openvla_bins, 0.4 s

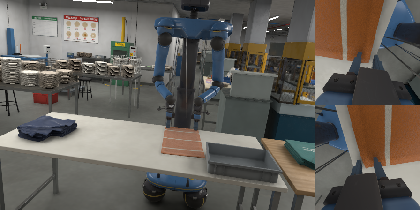R 87 171 2031, -8 96 25, -8 24 -97, 36. L 309 188 2024, -8 96 25, 8 -25 97, 36. Base. Camera 687, 8 -96 -25

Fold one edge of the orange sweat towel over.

128 132 129 128 128 128 81 128 130 128 128 128 128 83 128 128 128
